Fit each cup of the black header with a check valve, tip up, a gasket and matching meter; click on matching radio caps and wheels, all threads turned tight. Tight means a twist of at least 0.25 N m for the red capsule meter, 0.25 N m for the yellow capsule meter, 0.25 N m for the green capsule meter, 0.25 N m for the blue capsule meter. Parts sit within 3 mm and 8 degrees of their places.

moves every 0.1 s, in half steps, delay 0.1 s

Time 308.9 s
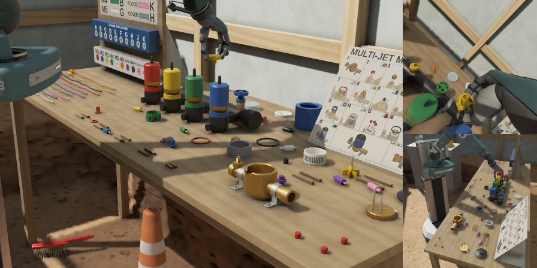C518 R510570654500600500579500561038t515519624i524572625m506572625e432467587

R454486627502480499500
R454490627500480500500
R455496626500480500500
R458522617502482499500
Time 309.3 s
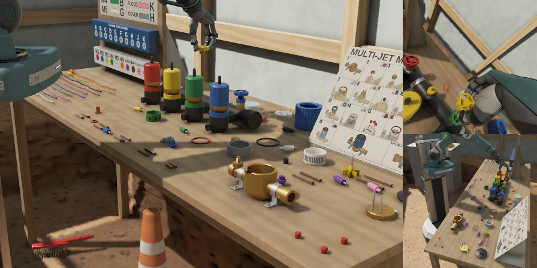C518 R502568677500600500570500571038t515519624i524572625m506572625e430473598

R464560597503486500500
R474586566503492500500
R486592535
R495576511502498499500
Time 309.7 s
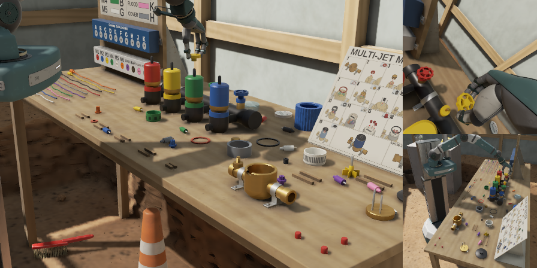C518 R495580697500600500562500578038t515519624i524572625m506572625e431486610

R498554501
R499530498
R500512500
hold
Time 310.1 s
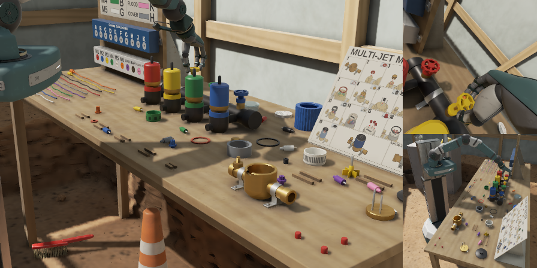C518 R495590698500600500562500579038t515519624i524572625m506572625e433492613

hold
hold
R499506498
R496516498498500501500
R496526498
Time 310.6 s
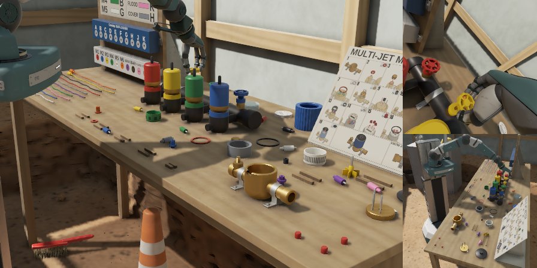C518 R494591698500600500562500579038t515519624i524572625m506572625e433493613

R497530500
R500524500
R500516500
hold
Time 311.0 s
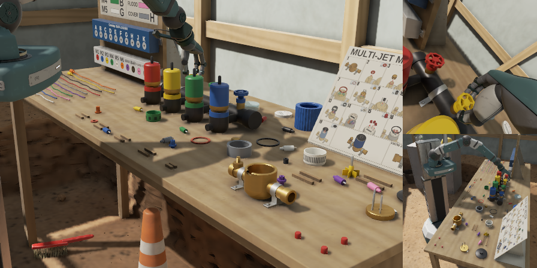C518 R494596698500600500562500579038t515519624i524572625m506572625e434496614

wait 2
Rt500511498i499494499m500494499
R499496498t500504500i500498500m500498500
R499484498t500499500i500501500m500501500
R502474499t500497500i500503500m500503500
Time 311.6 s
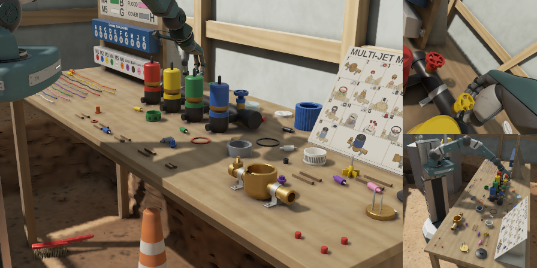C518 R494597698500600500562500579038t515519624i524572625m506573626e434496614

R502478499t500496500i500505500m500504500
hold
Rt500499500m500503500
hold
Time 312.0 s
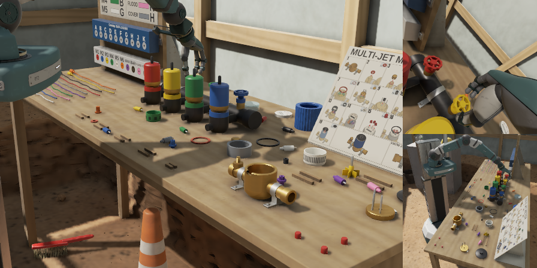C518 R494593698500600500562500579046t515515624i524577625m506576626e433494614

Rt500507500i500495500m500494500
Rt500506500m500494499
Rt500506500i500495500m500494499
Rt500505500i500495500m500494500
